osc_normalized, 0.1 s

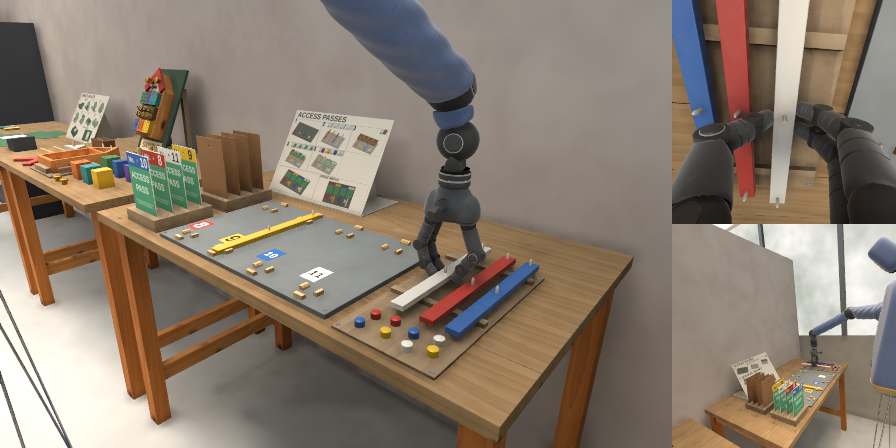R 850 -609 26, -1 -1 -100, -9 100 -1, 24, tips 0 -23 176, 15 23 177, -15 23 177. Base. Camera 112 -1090 444, 63 70 -35, 74 -67 -1

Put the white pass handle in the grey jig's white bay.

[-0.015, 0.028, 0.073, 0.000, 0.000, 0.000, 0.88, 0.000, 0.000, 0.000, 0.000, 0.000, 0.000, 0.000, 0.000, 0.000, 0.000, 0.000, 0.000]
